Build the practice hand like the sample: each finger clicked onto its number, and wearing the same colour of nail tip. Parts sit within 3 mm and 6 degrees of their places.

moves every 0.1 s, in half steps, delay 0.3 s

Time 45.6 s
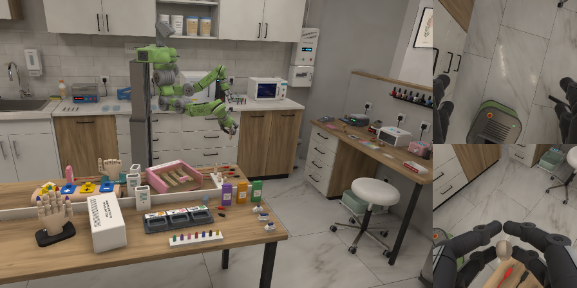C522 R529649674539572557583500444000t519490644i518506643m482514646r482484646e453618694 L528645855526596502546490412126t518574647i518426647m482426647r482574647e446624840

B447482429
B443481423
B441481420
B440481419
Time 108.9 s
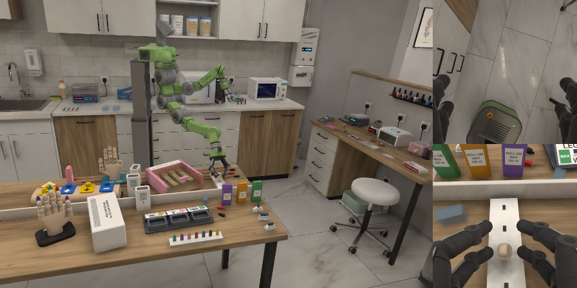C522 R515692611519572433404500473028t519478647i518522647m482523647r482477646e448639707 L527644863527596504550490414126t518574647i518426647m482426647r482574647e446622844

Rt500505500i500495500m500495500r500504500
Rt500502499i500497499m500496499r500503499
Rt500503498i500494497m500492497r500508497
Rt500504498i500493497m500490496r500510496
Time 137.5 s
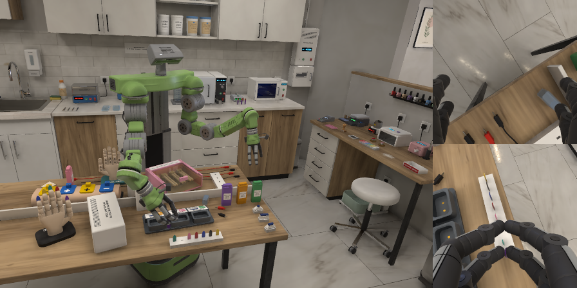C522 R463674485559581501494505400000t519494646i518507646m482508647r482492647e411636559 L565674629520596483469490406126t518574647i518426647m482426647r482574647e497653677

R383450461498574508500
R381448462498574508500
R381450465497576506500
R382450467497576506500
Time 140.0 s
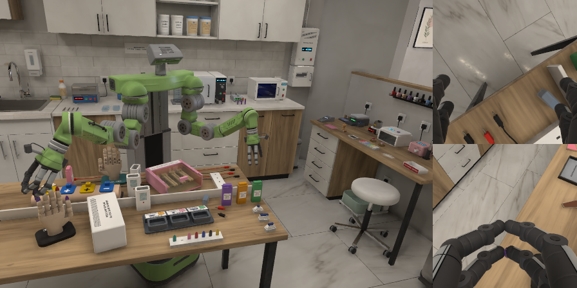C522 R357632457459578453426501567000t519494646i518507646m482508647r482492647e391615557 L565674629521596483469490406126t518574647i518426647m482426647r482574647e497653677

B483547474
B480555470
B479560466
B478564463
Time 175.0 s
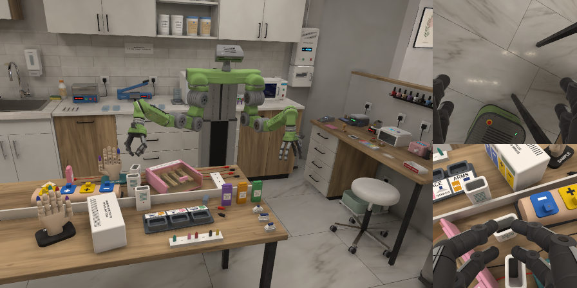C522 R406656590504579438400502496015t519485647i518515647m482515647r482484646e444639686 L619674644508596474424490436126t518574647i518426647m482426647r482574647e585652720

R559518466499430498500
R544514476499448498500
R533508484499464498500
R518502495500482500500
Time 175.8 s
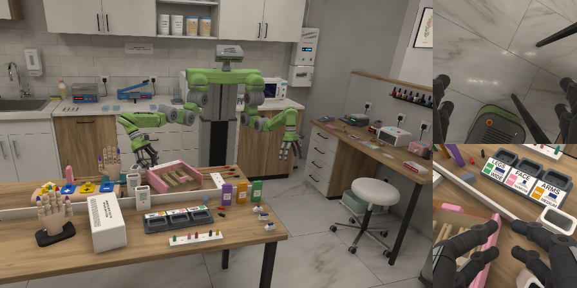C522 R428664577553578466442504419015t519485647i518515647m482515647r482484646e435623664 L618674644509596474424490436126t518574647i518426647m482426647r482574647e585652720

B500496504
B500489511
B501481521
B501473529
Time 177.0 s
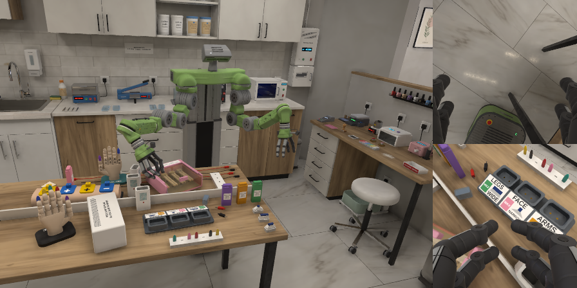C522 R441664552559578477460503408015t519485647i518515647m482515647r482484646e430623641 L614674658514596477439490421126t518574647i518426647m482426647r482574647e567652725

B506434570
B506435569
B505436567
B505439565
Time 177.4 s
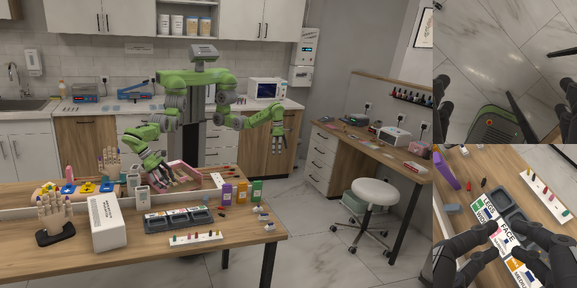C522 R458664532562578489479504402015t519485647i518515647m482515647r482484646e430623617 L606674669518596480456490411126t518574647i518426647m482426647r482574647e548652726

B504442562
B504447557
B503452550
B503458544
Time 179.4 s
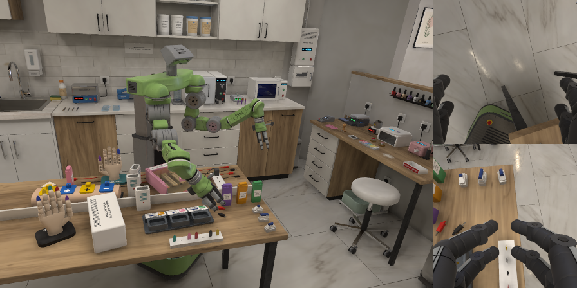C522 R511663500560578517524503403015t519485647i518515647m482515647r482484646e449623562 L584674689525596490499489401126t518574647i518426647m482426647r482574647e504653713

hold
hold
hold
R501520506
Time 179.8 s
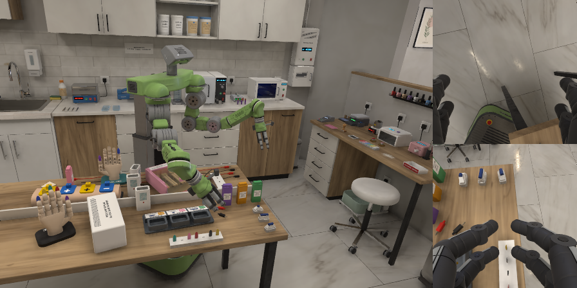C522 R511665499560578518524504403015t519485647i518515647m482515647r482484646e449623562 L584674688525596490499490401126t518574647i518426647m482426647r482574647e504652713

R503550505
R511580508500498500500
R516592512500496500500
R517594514
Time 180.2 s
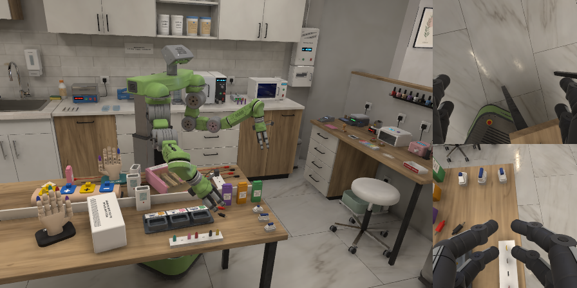C522 R511667500560578518524504403015t519485647i518515647m482515647r482484646e449624562 L584674688525596490499490401126t518574647i518426647m482426647r482574647e504652713

R510588510
R504566507
R498546505
R499522503
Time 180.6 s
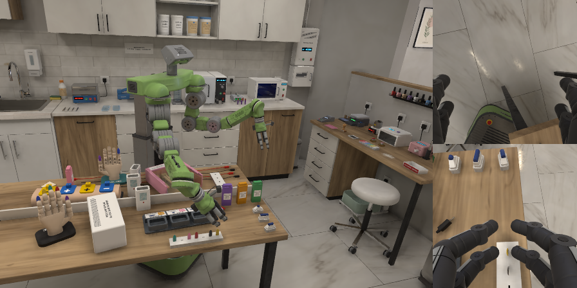C522 R514686501560578519526504403015t519485647i518515647m482515647r482484646e451634563 L584674688525596490499490401126t518574647i518426647m482426647r482574647e504652713

hold
hold
Rt500504500i500497500m500497500r500502500
Rt500506500i500495500m500495500r500505500
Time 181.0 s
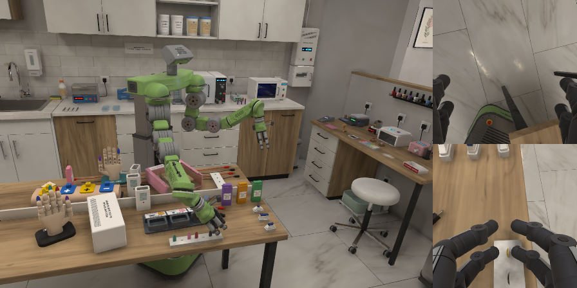C522 R514695502560578519525504403015t519485647i518515647m482515647r482484646e451640563 L584674688525596490499490401126t518574647i518426647m482426647r482574647e504652713

Rt500506499i500495500m500495500
Rt500506500i500495500m500495500r500505500
Rt500505500i500495500m500495500r500505500
Rt500504500i500495500m500495500r500505500
Ri500495500m500495500r500505500
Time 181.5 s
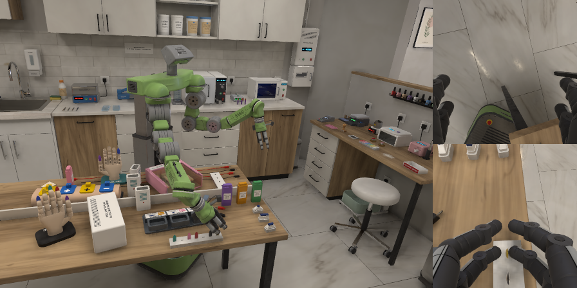C522 R514695502560578519525504403005t519490647i518511647m482512647r482488647e451640563 L584674688525596490499490401126t518574647i518426647m482426647r482574647e504652713

Rt500503498i500496498m500496498r500503498
R497498504t500504498i500495497m500495497r500505497
Ri500495497
hold
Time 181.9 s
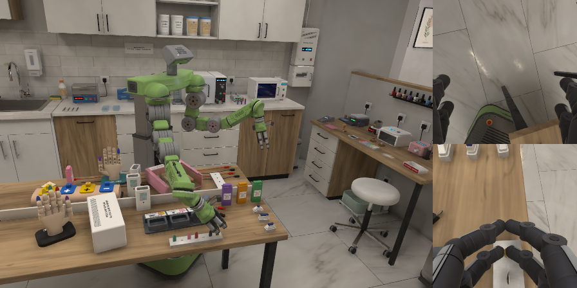C522 R514695502560578519525504403000t519494647i518508648m482508647r482492647e451640563 L584674688525596490499490401126t518574647i518426647m482426647r482574647e504652713

R499492503
R499472503e500500500
R496448502500502500500e496496505
R481422499500516500500e488500516
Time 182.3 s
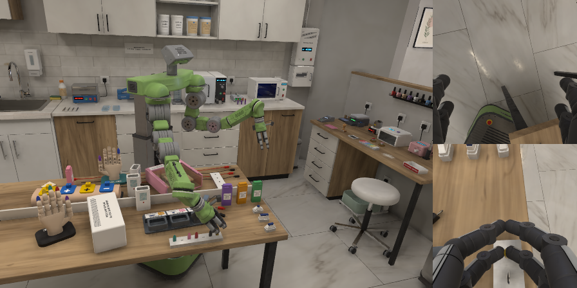C522 R514695502560578519525504403000t519495647i518507647m482507646r482492646e451640563 L584674688525596490499490401126t518574647i518426647m482426647r482574647e504652713

R461406492500534500500
R437412484500556500500
R422428479500572500500i500496498
R414440476500580500500
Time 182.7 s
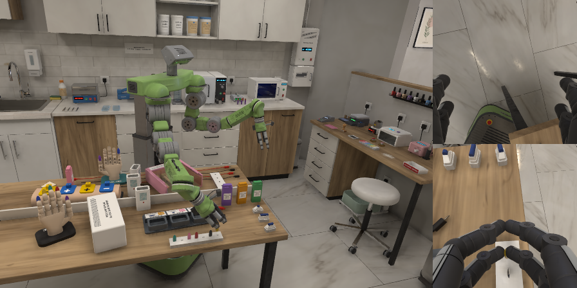C522 R513686501560578516521504402000t519495647i518507647m482507646r482492646e450640565 L584674688525596490499490401126t518574647i518426647m482426647r482574647e504652713

R416444475498582501500
R415444474498582501500
R415444474500582500500
R415444474500582500500t500503498
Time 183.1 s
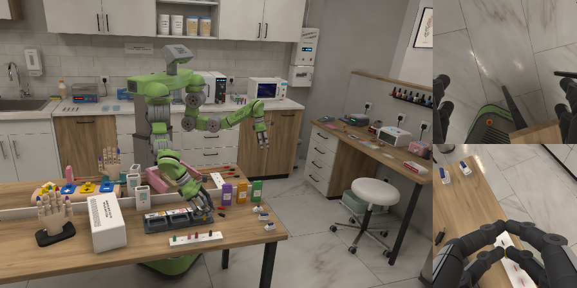C522 R498670496561578486475503403000t519495647i518507647m482507646r482492646e441644576 L584674688525596490499490401126t518574647i518426647m482426647r482574647e504652713

R415444474499584503500
R416442475499584503500
R416442475499584503500t500502499
R415444474499584503500i500496498
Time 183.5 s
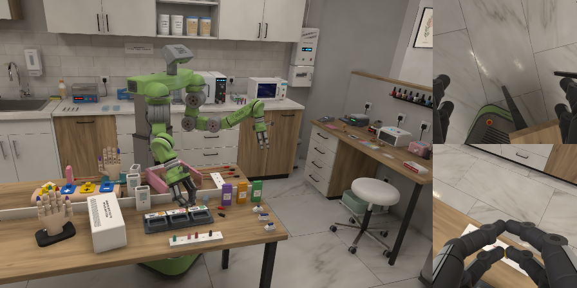C522 R480659489543578455425503434000t519495646i518508647m482507646r482492646e438645585 L584674688525596490499490401126t518574647i518426647m482426647r482574647e504652713

R416446475499582503500e517464473
R424450478499574503500
R436456483499564503500
R449466487499550503500
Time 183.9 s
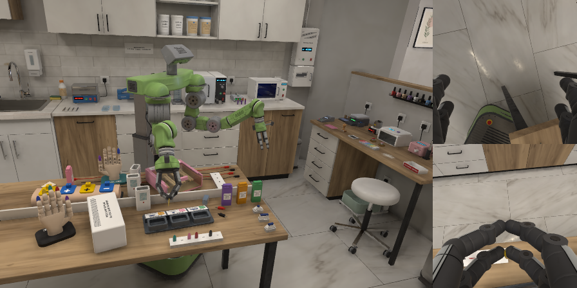C522 R462647483510578438401502487000t519495646i518507646m482507646r482492646e439639585 L584674688525596490499490401126t518574647i518426647m482426647r482574647e504652713

R464476492498536501500
R481486499500520500500
hold
hold
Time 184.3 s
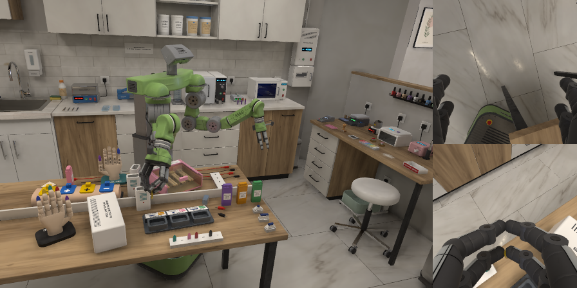C522 R447638479481578440405502532000t519495646i518507646m482507646r482492646e442631579 L584674688525596490499490401126t518574647i518426647m482426647r482574647e504652713

R499498503
B500500499
B500505494
B500513485
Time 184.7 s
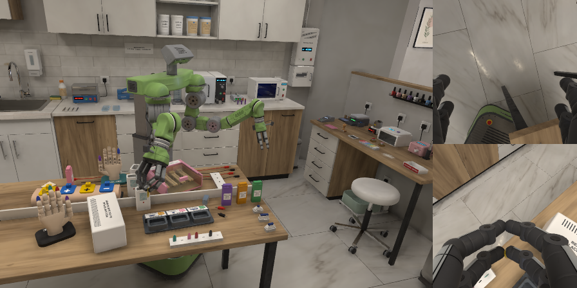C522 R445637479476578442409502541000t519495646i518507646m482507646r482492646e442629578 L584674688525596490499490401126t518574647i518426647m482426647r482574647e504652713

B500523473
B501533462
Ri500497498 B501543452
B502551443
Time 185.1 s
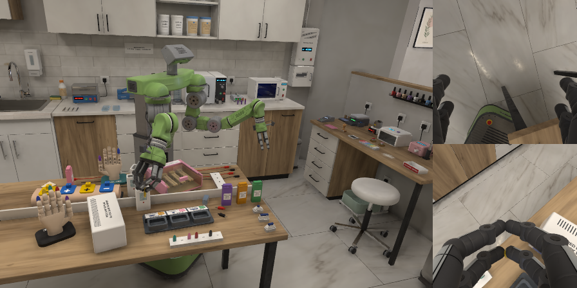C522 R440638480474578443410501543000t519495646i518507646m482507646r482492646e441629580 L585674686525596490497490401126t518574647i518426647m482426647r482574647e506652713

B502557436
B503562429
B504567423
B505570418
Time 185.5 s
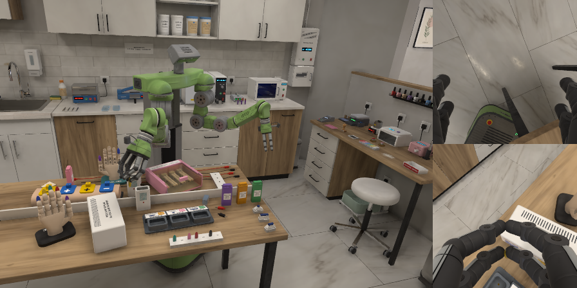C522 R420637498466578447417502555000t519495646i518508646m482507646r482492646e435629594 L593674681523596486482490402126t518574647i518426647m482426647r482574647e517652718

L501500502 B505572416
B504573416
Ri500496499 B504572418
B504570420
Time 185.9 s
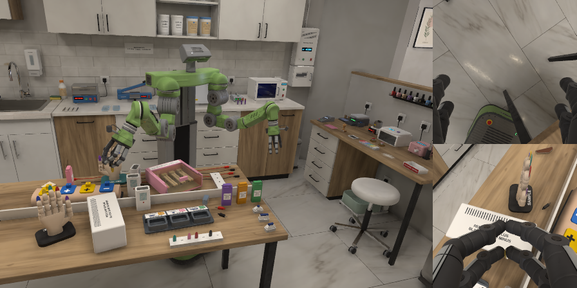C522 R393637528455578456431501573000t519495646i518508646m482507646r482492646e430629617 L602674668519596481461490408126t518574647i518426647m482426647r482574647e536652721

B504566424
B503561430
B503555437
B502547445
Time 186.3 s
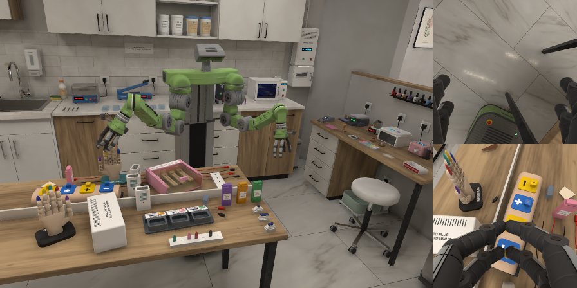C522 R374637566446578467450502587000t519495646i518508646m482507646r482492646e430629645 L610674654514596477441490420126t518574647i518426647m482426647r482574647e557652720

B501539454
B500530465
B500521476
B500511488
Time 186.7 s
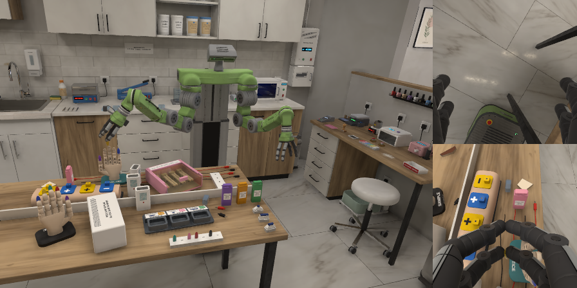C522 R365637597441578477466502594000t519495646i518508646m482507646r482492646e434629665 L613674641510596475428489432126t518574647i518426647m482426647r482574647e573652716

hold
hold
hold
hold
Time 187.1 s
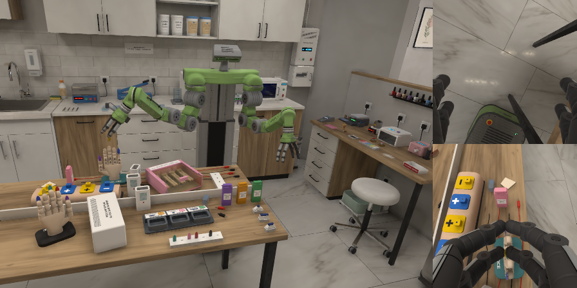C522 R364636608440578481471502596000t519495646i518508646m482507646r482492646e437629674 L613674637508596474424489436126t518574647i518426647m482426647r482574647e580652714

hold
hold
hold
hold
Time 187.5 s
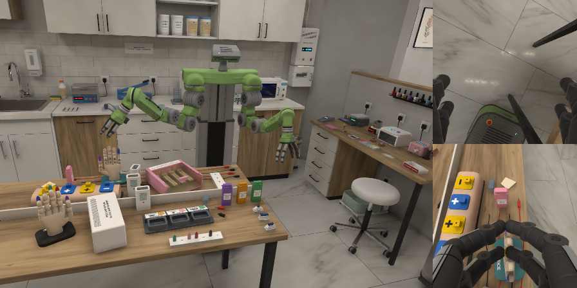C522 R363637607440578481471501596000t519495646i518508646m482507646r482492646e437629674 L612674637509596475424490436126t518574647i518426647m482426647r482574647e580652714

hold
hold
hold
hold
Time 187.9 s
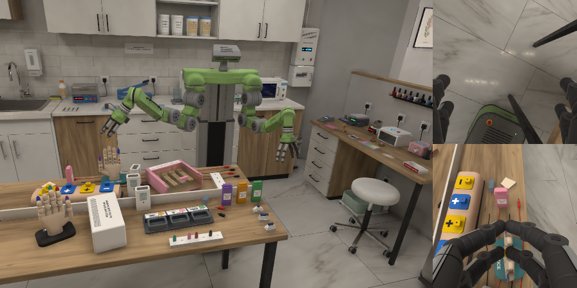C522 R363637607440578481471501596000t519495646i518508646m482507646r482492646e437629674 L613674637508596474424490436126t518574647i518426647m482426647r482574647e580652714

R515514506
R526532511500498500500
R531544510
R525540509501498502500
R515536506
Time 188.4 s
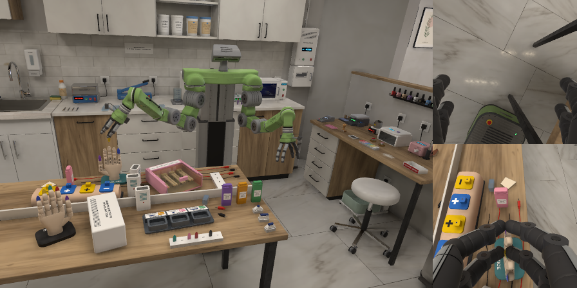C522 R364638607440578481471502596000t519495646i518508646m482507646r482492646e437630674 L613674637508596474424490436126t518574647i518426647m482426647r482574647e580652714

R505528504
R501514502
hold
hold
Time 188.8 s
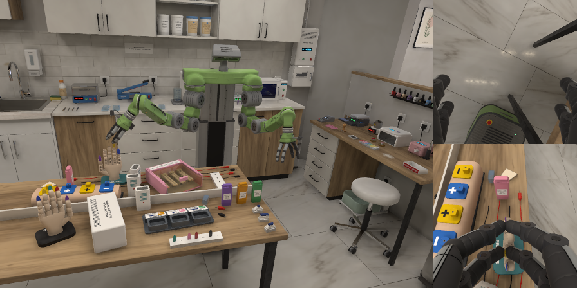C522 R369647609440577480470501595000t519495646i518508646m482507646r482492646e441637678 L613674637508596474424490436126t518574647i518426647m482426647r482574647e580652714

hold
R500498504
R499500507
R499500507
R500502504
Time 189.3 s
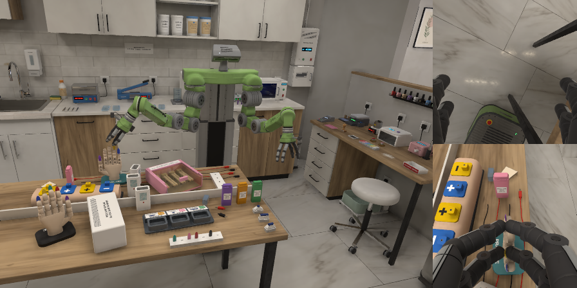C522 R369649609440577481470501595000t519495646i518508646m482507646r482492646e442638678 L613674637508596474424490436126t518574647i518426647m482426647r482574647e580652714

R499502503
R501504502
R502504504
R502504504
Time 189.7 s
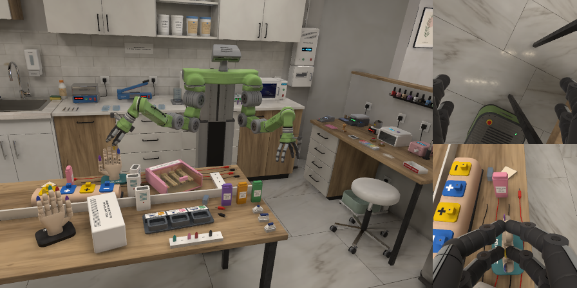C522 R368649609440578481470501595000t519495646i518508646m482507646r482492646e442639678 L613674637508596474424490436126t518574647i518426647m482426647r482574647e580652714

hold
hold
R501498502
R501492502
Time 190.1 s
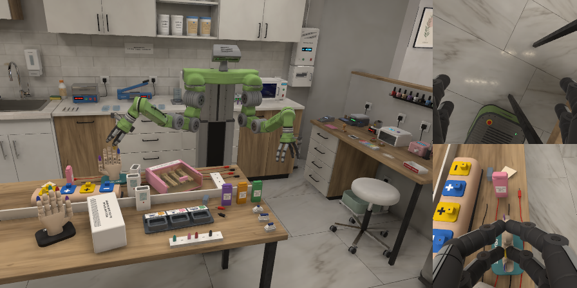C522 R368650609440577480470501595000t519495646i518508646m482507646r482492646e442639678 L613674637508596474424490436126t518574647i518426647m482426647r482574647e580652714

hold
hold
hold
R499494503
R498494501
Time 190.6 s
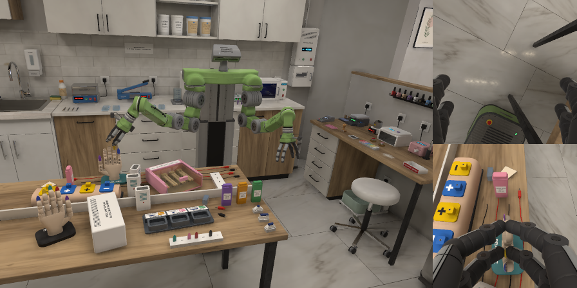C522 R368649609440578481470501595000t519495646i518508646m482507646r482492646e442639678 L613674637508596474424490436126t518574647i518426647m482426647r482574647e580652714

R497494499
R498498501
R498498501
hold
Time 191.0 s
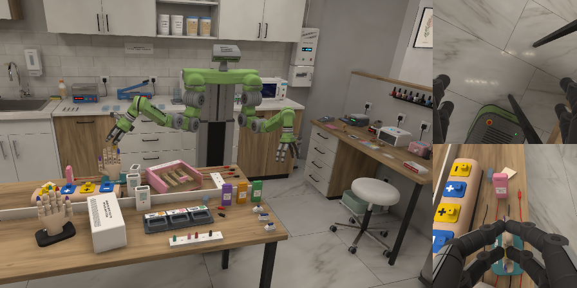C522 R368648609440577481470501595000t519495646i518508646m482507646r482492646e441638678 L613674637508596474424490436126t518574647i518426647m482426647r482574647e580652714

hold
hold
R502498504
R503500505
